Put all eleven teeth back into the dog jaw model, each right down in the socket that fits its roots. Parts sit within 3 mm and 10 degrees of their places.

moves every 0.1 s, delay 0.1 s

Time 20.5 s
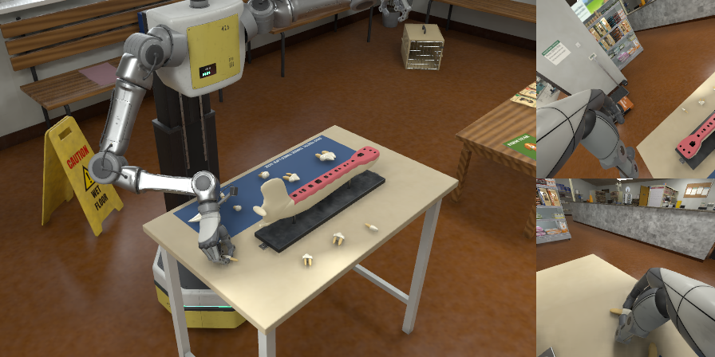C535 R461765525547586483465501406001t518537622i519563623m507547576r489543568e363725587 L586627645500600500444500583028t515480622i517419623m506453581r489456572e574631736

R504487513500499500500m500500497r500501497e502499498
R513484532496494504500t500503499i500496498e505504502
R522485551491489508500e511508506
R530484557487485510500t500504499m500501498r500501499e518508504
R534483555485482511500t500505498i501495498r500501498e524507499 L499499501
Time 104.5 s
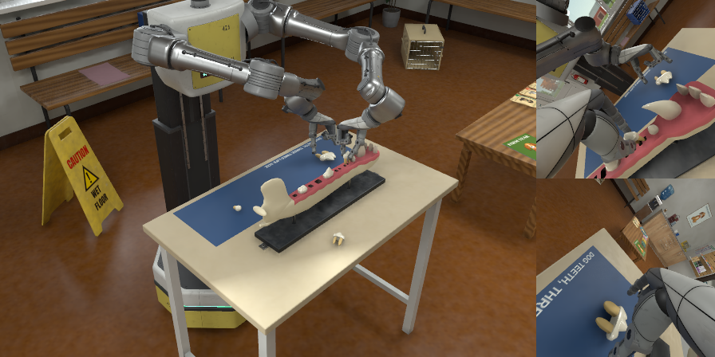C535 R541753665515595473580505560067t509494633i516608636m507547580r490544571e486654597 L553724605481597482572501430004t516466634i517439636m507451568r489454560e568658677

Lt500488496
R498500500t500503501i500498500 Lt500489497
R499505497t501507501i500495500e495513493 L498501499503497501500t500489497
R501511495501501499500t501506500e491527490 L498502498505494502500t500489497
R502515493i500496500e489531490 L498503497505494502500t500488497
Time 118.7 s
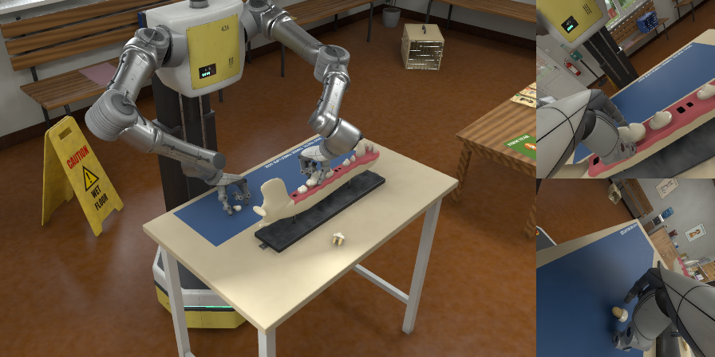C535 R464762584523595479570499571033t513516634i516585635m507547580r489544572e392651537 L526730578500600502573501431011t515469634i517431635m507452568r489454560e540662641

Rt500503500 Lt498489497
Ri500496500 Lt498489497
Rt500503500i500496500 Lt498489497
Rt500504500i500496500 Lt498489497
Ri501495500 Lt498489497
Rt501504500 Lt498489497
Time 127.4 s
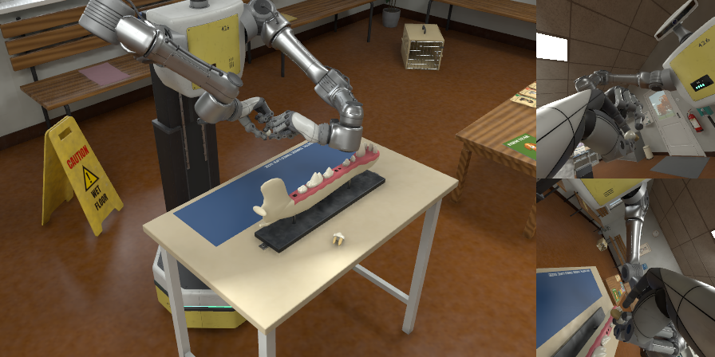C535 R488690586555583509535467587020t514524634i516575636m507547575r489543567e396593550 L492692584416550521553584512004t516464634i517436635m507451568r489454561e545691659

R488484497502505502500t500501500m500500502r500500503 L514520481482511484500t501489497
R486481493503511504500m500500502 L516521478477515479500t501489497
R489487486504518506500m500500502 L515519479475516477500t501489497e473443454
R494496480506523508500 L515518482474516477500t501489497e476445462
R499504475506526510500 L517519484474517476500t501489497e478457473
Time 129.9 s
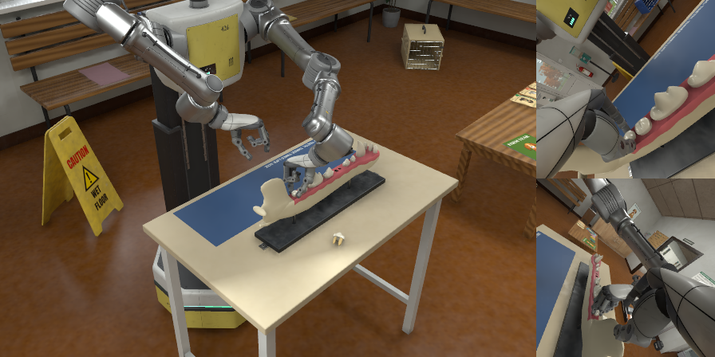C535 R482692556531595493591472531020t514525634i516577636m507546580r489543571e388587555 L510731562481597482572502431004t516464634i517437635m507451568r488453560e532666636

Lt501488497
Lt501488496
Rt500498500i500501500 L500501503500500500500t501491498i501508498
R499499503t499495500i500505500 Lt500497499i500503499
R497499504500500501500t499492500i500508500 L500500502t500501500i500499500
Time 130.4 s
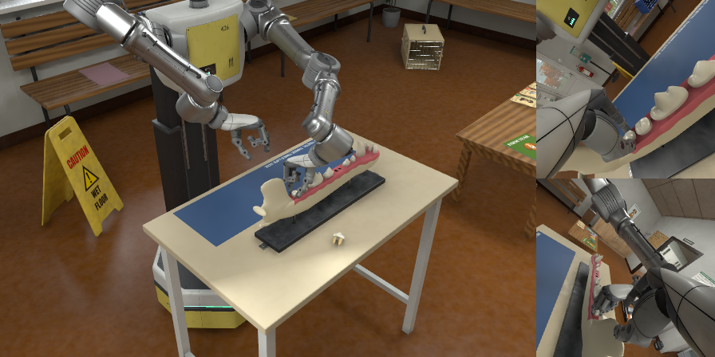C535 R482692556531595493591472531022t514524634i516578636m507547580r489543571e388587555 L510731562481596482573502431004t516465634i517437635m507451568r488453560e531666636

R496499506500501501500t499492500i500507500 L500499502
R495499507t499495500 Lt500500499i500499500
R495498507500501500500 L500498503t500501500i500499500
R494498508 L499497503t500503500i500497500
R494499508501502501500 Lt499506500i499492500m500501503r500502503
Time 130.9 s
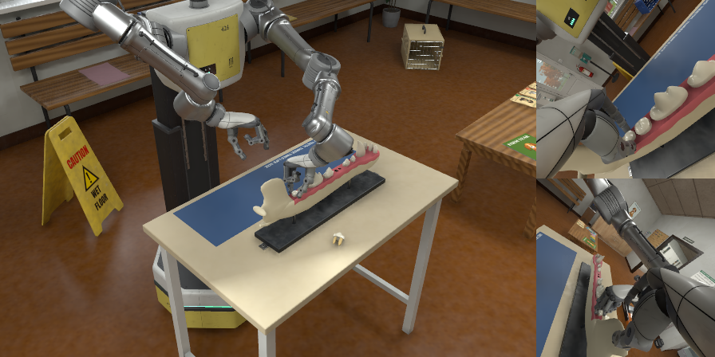C535 R480692559530595493591473530034t513516634i516586636m507547580r489543571e385586555 L510731562481597482572502431008t516467634i517434636m507451568r488453560e532666636

R495499508 L500496502t498509500i499490500m500500505r501503507
R495499508500501501500 L501490503t498510500i499489500m500501508r501503507
R495499507500501500500 L501481505500497501500t498510500i500489500r500501506
R494499508500501500500 L501468513501485501500t498509500i500490500m499501506r500500504e534490521
R494499508500501501500 L502457523503474502500m499500504r500500503e552488539
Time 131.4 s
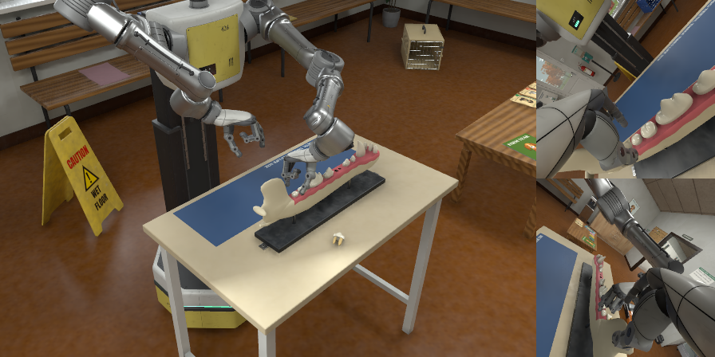C535 R477692562529595493592473527034t513515634i516586636m507547580r489543571e382587556 L510725563481596482576502435028t514480634i516418636m507453576r489456569e534664637

R495499509500501501500 L502453533504468503500
R496499509500501500500 L500456537504469504500
R496499506500501500500 L498464531503477504500m500500501
R496499503 L498474522502487503500
R497500502 L499485512501494502500
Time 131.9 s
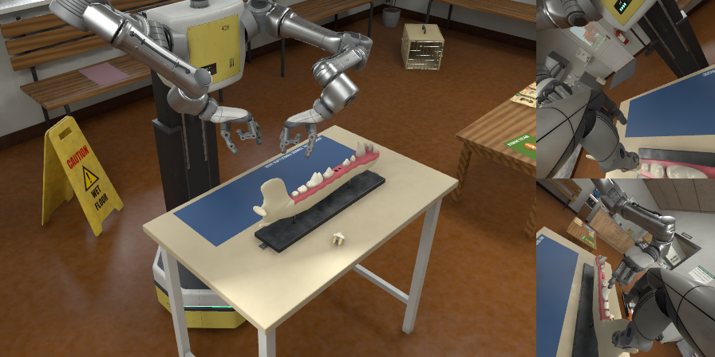C535 R474691565529596493593474526034t513515634i516586636m507547580r489543571e378588556 L510703579488597479597507478035t513485634i516414636m506453580r489456571e560658662

R499500501
hold
hold
B499501500
L499499502 B495508500
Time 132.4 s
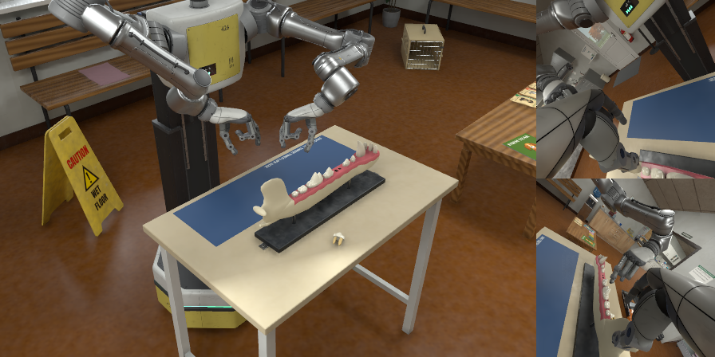C535 R474692565528596493593474526034t513515634i516586636m507547580r489543571e378587556 L510701580487597480598509481035t513485634i516414636m506453580r489456571e563657666

B489521500
B482533499
B477541499
B475544500
B477541500
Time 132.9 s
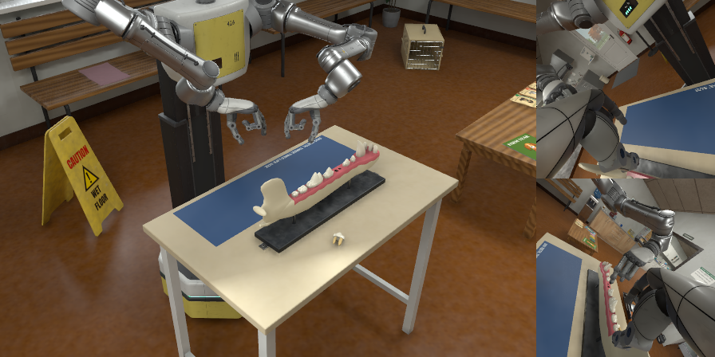C535 R479691582528596493593474526034t513515634i516586636m507547580r489543571e382587570 L515701597487597480598509481035t513485634i516414636m506453580r489456571e567657680

B482532500
B490518500
hold
hold
hold
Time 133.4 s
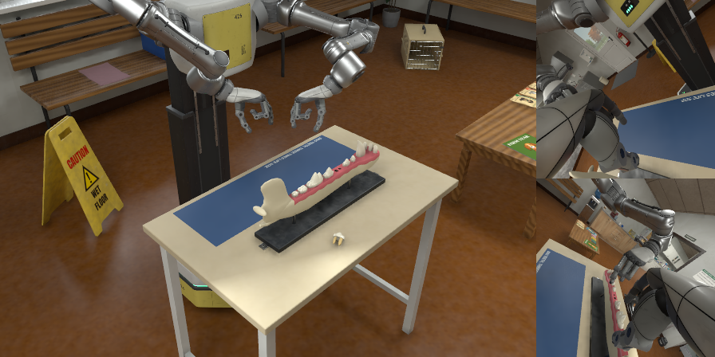C535 R483692594528596493593474525034t513515634i516586636m507547580r489543571e387587585 L519701609487597480598509481035t513485634i516414636m506453580r489456571e571657694

hold
hold
hold
hold
hold
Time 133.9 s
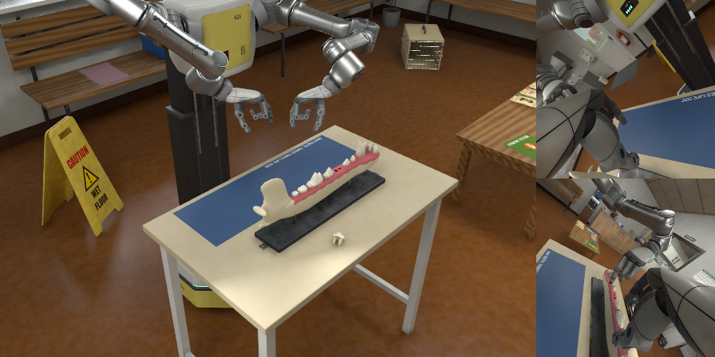C535 R482691595528596493593474526034t513515634i516586636m507547580r489543571e386587585 L519701610487597480598509481035t513485634i516414636m506453580r489456571e572657695

R505492495507505500500i500501500 L502499499504497499500t500499500i500502500
R511484491514510500500t499496500i500505500 L505497498508493498500t501496500i500504500
R516481487521515500500t499495500i500506500 L508496497511489497500
R519482484527519499500 L509496497514487496500t500498500i500503500
R519485482530521498500e510506494 L509496495515486495500t500494499i500507499m500500498r500500499
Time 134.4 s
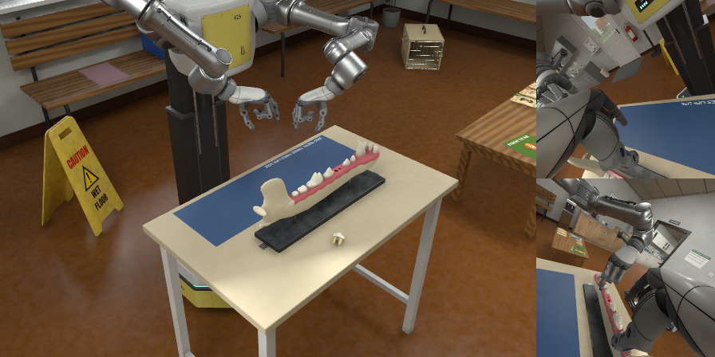C535 R488686590529595512596471502041t512512634i516591636m507547580r489543571e390583587 L521700608492599492600508494030t513481634i516417636m506453580r489456571e570654692

R517489482530521498500t500499500e508511491 L508497495515485494500t500499500i500501500m501500500r500500501
R515492484531520497500e505516488 L506496495514485494500m500500501r500500501
R515494486531520496500e501521485 L506496496513485494500
R514496487530520496500e496528483 L507497497513485494500
R513498488530519496500e494531483 L507497497513484494500
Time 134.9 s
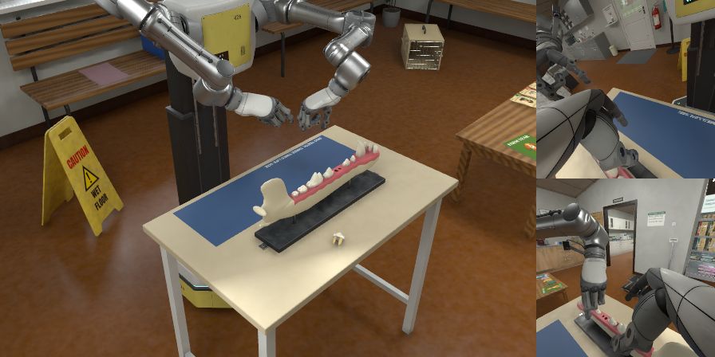C535 R498680582543575550586482452043t512510634i516592636m507547580r489543571e394588583 L526699606500598519597495523028t514480634i516419636m506453580r489456572e566646685

R512500488531519495500e493534483 L506498497513484494500
R512501488531519495500e495532485 L507498497513484494500
R512503490532519494500e498532486 L507498497512484493500
R512504491532518494500e499534486 L506498498511484493500
R511505491531518493500e499534487 L506497498511483493500
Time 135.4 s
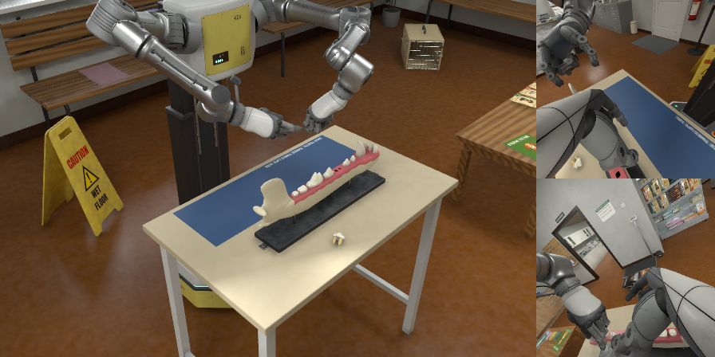C535 R506680576568536564564515424043t512510634i516592636m507547580r489543571e391603575 L530698604501590543585476547028t514480634i516418636m506453580r489456572e562641679

R510506492531518493500e501532489 L506498498511483493500
R511507493532518493500e501535489 L506498498511483493500
R511507494532517493500e503534490 L507499499510483493500
R511508495532517492500e506532491 L507498498509483492500
R512508496532517492500e508531492 L506498499509483492500
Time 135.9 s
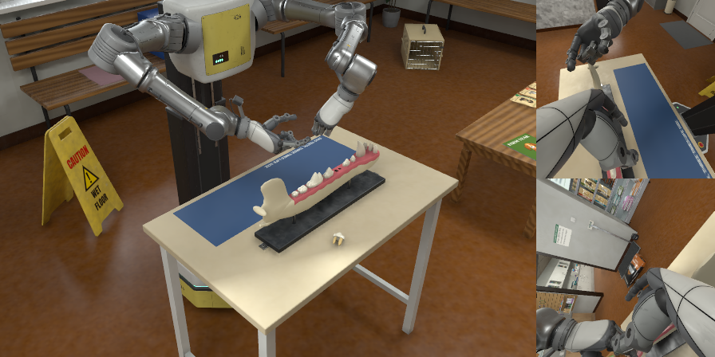C535 R513682570588492547543555428043t512510634i516592636m507547580r489543571e390620570 L533697603495580560562455565028t514480634i516418636m506453580r489456572e557636675

R511509497532517492500e512526494 L506498499509483492500
R511509497532517491500 L507498499509482492500
R512509498532517491500 L507499499508482492500
R512509498532517491500 L507498499508482491500
R512510499532517491500 L506498500508482491500e488493491
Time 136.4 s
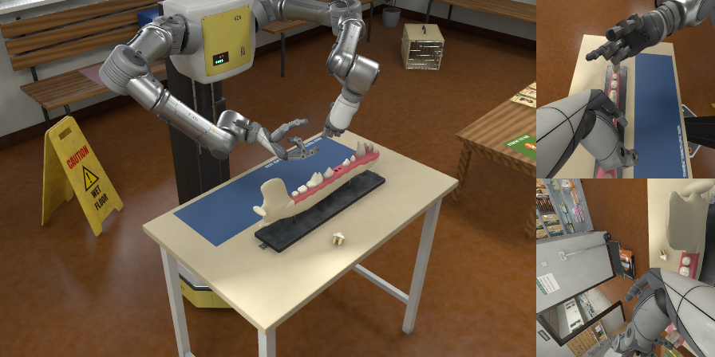C535 R520685565593463504536584459043t512510634i516592636m507547580r489543571e395633567 L536697602484570570530436571028t514480634i516418636m506453580r489456572e553633672

R512509499532517491500 L506498500507482491500
R512509500531517491500 L506497500506482491500
R513509500531517491500e522519498 L506498500506482491500
R513509500531517491500e523516499 L507498500506482491500
R513509500532517490500e522516501 L507498501505482491500
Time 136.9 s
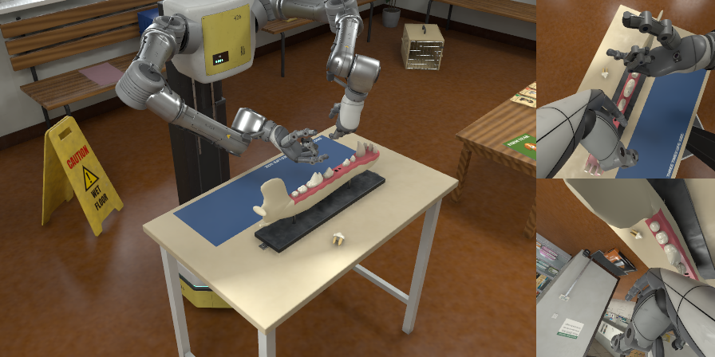C535 R526691561579461452544590500043t512510634i516592636m507547580r489543571e405644566 L539696601469564571495424565028t514480634i516418636m506453580r489456572e550629669

R513509499531517490500e520516501 L506497501505482490500
R512508498530518491500e522515502 L506497501505482490500
R512511498531518491500e520514502 L506498501504482490500
R513508497531518491500 L507495500503481490500
R513509498530519491500 L507498501503481490500
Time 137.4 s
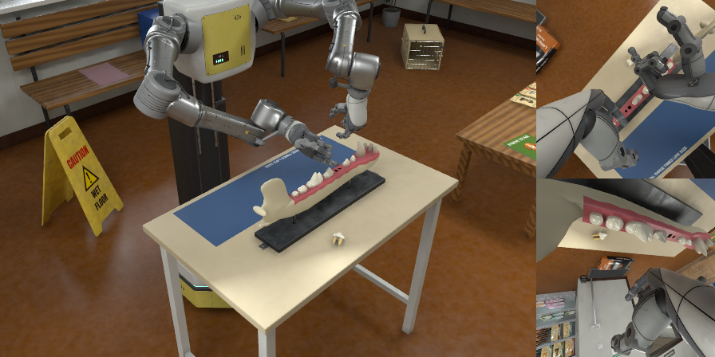C535 R532698557551490415564570531043t512510634i516592636m507547580r489543571e415651567 L543695600457564564460423550028t514480634i516418636m506453580r489456572e548625668

R513510497529519491500 L507497501503482490500
R512511496529520491500 L506497502503482490500
R511512495530520492500 L505496501502482490500
R511512495529520492500 L506496501502482489500e491493497
R511513494529520492500 L506496502501481489500
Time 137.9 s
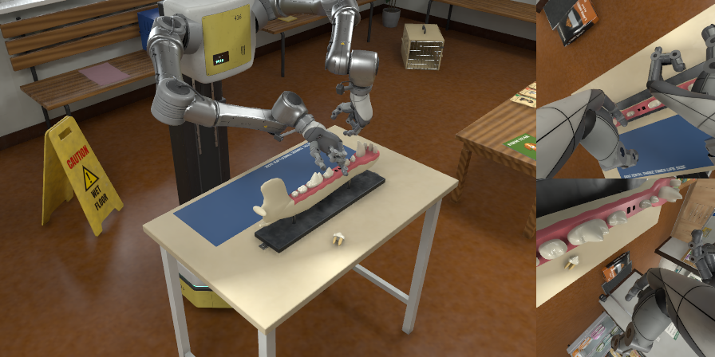C535 R537706553519536409586539533043t512510634i516592636m507547580r489543571e424657569 L546694598449569551433431527028t514480634i516418636m506453580r489456572e546621668

R511515493529521492500 L505497502501481489500
R511516493528521493500 L506496501501482489500
R510518493528522494500e519508507 L506497501500482489500
R509520492528522494500 L506496501500482489500
R508522491527522494500 L507495501499482489500
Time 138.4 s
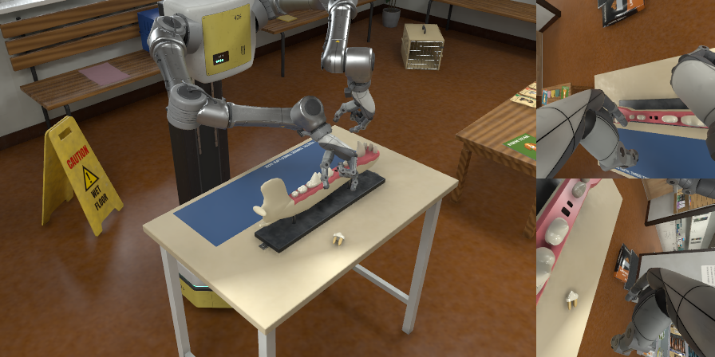C535 R542718550493579439598516509043t512510634i516592636m507547580r489543571e433662572 L549693597449579533415447498028t514480634i516418636m506453580r489456572e544616668

R507526492527522495500 L506496501499482489500
R506530492528523496500 L506496501499482489500e489497494
R506535492527523496500 L507496501498482489500
R504544493522519497500 L507496500498482488500
R502551495517515498500 L508495499498483489500
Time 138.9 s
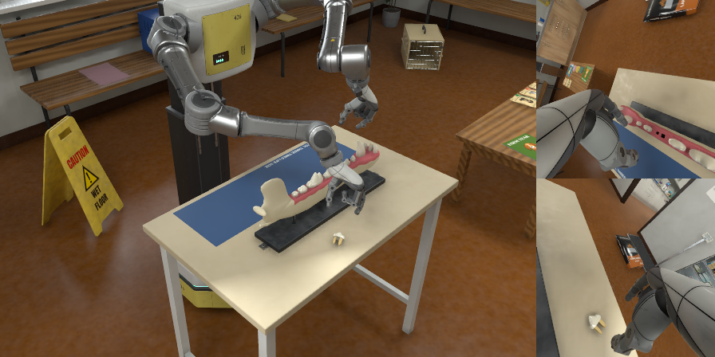C535 R545736547484598492596513474043t512510634i516592636m507547580r489543571e443670577 L554691596458590515412464468028t514480634i516418636m506453580r489456572e541611667

R500543498509509499500 L510495499498487492500
R498529501 L511495499499492495500
R498513502 L506497500500497497500
hold
hold
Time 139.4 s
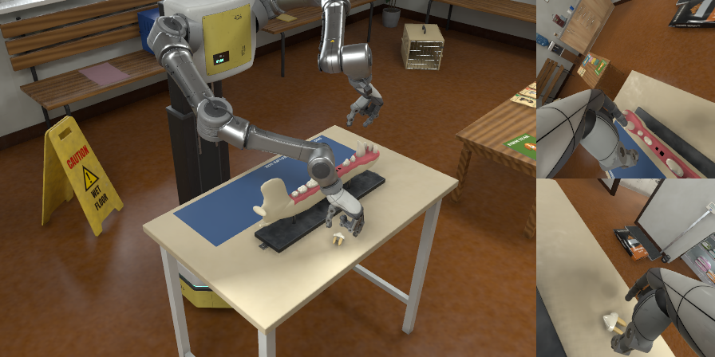C535 R546753546485599506592516465043t512510634i516592636m507547580r489543571e450680584 L558690594467594507415474454028t514480634i516418636m506453580r489456572e538611666

L500499503
hold
R500500502
R499505503t500503500i500496500
R497510504500501499500
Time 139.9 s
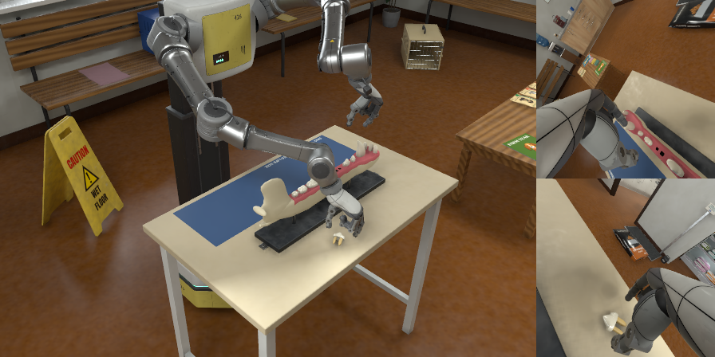C535 R546754546485599505592516465043t512510634i516591636m507547580r489543571e450680585 L559690594467594507415474454028t514480634i516418636m506453580r489456572e538611666

R496513504i500496500
R496512503499501500500t500502500i500496500
R498510503499501500500t500502500i500495500
R499507503t500502500i500495500
R499503503t500502500i500494500
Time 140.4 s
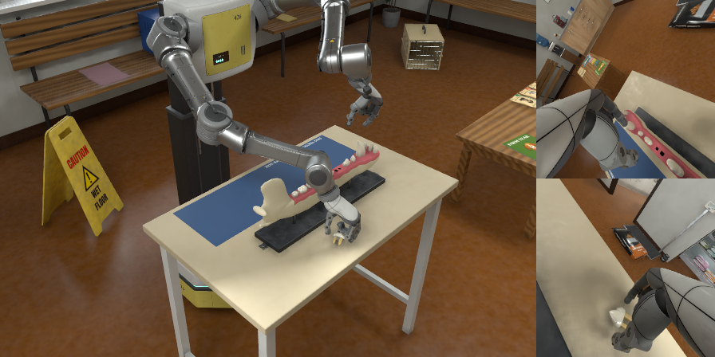C535 R544761547486599505592515464035t513514634i516584636m507547580r489543571e449684586 L558690594467594507415474454028t514480634i516418636m506453580r489456572e538611666

Rt500502500i500494500
Rt500503500i500494500
Rt500503500i500494500
Rt500504500i500494500
Rt501504500i501493500
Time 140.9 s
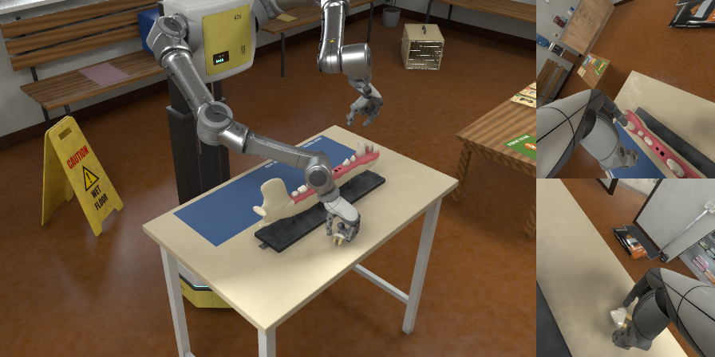C535 R545761547486599505592515464028t513518634i516576636m507547580r489543571e449684586 L558690594467594507415474454028t514480634i516418636m506453580r489456572e538611666

Rt501505500i501493500
Rt501505500i501493500 L500499502
R498499502t501505500i500494500
Rt500502500i500496499
Rt500506499i500493498m500500499r500500499
